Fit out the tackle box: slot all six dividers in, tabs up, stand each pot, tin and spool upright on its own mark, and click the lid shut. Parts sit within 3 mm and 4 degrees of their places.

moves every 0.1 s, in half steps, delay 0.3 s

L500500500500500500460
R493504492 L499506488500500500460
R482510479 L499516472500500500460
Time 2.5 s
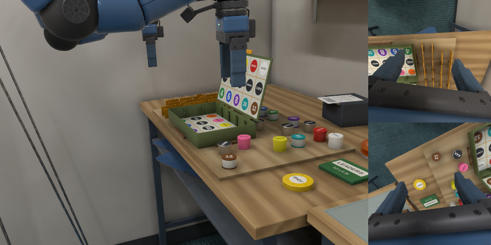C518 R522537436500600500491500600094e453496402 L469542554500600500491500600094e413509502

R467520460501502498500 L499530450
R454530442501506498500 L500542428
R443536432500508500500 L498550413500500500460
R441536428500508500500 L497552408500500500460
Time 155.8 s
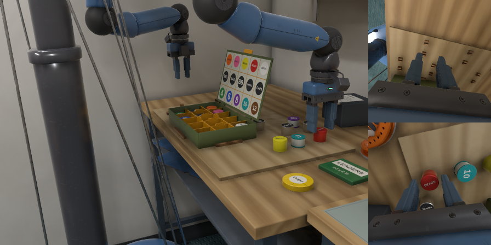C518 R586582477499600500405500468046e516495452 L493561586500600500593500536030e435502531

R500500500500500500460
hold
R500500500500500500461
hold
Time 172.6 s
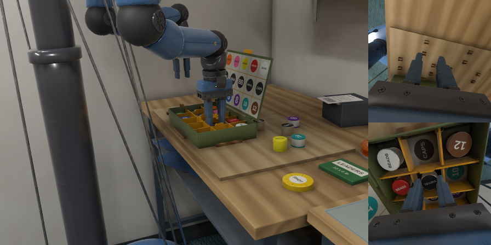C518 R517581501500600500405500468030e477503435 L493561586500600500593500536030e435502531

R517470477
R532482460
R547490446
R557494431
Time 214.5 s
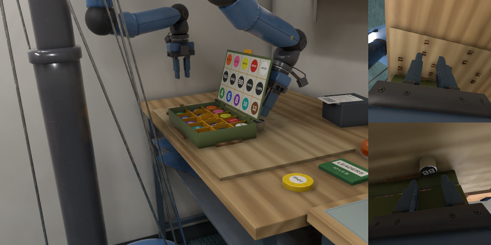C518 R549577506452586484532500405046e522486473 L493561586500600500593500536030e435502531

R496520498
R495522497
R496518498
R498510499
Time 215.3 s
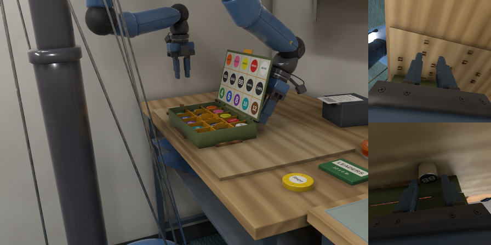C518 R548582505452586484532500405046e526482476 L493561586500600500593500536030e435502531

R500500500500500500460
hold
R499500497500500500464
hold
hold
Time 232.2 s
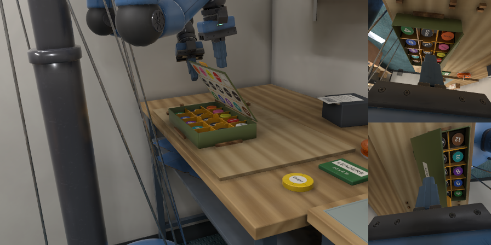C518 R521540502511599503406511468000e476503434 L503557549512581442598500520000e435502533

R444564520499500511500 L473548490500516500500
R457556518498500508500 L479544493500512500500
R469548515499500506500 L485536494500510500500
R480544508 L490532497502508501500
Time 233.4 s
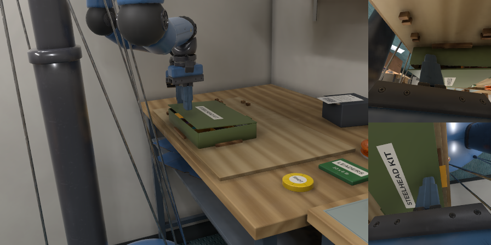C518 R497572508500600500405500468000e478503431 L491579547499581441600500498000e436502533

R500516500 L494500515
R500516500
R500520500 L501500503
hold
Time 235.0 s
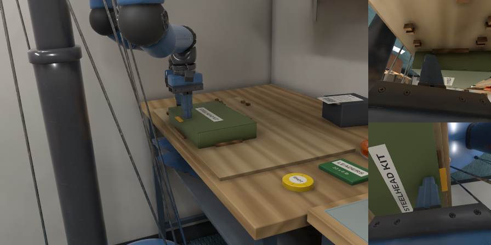C518 R497577508500600500405500468000e478503432 L490580551499581441600500498000e438502534

R512424486500500500540 L502454547515500501540
R517422480500500500540 L510448546519500499540
R521428477500500500540 L515450540521500500540
R520444479500500500540 L515460531518500500540
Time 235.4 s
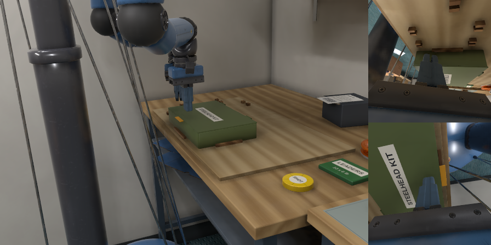C518 R497572508500600500405500468000e478503431 L490575557499583444600500498003e438502533

R515462485500500500540 L513472523513500500540
R508480493498500499540 L507486513507500499533
R504494497498500499529
L500500500
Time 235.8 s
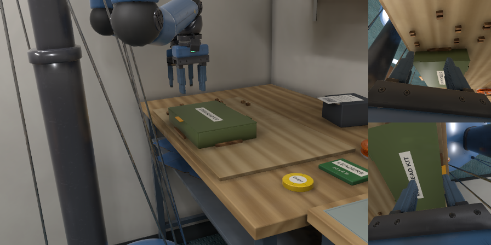C518 R502555503500600501405500468058e476502428 L493564566499590457600500498068e438502533

hold
hold
hold
hold
L498500499
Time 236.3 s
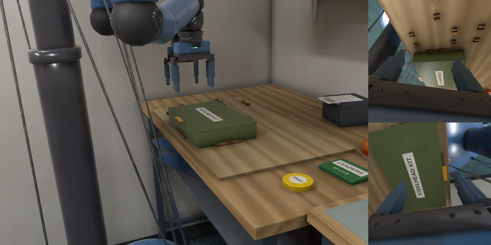C518 R503554502500600500405500468094e476502427 L493563567500591459600500498094e438502534

hold
hold
hold
L501500498
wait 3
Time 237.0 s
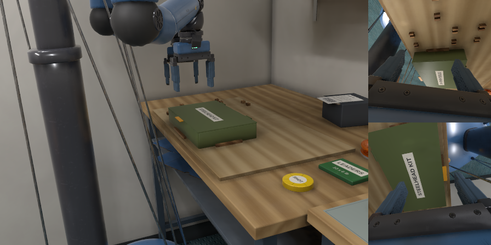C518 R503554502500600500405500468094e476502427 L493563567500591459600500498094e438502533

hold
hold
hold
hold
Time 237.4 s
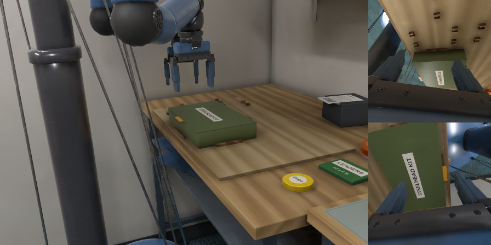C518 R503554502500600500405500468094e476502427 L493563567500591459600500498094e438502533

hold
hold
hold
hold
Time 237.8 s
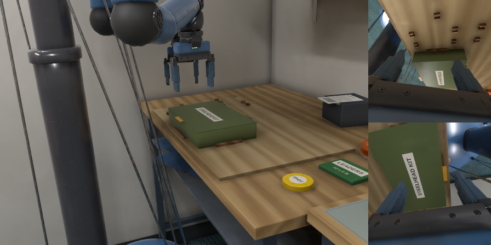C518 R503554502500600500405500468094e476502427 L493563567500591459600500498094e438502533

done
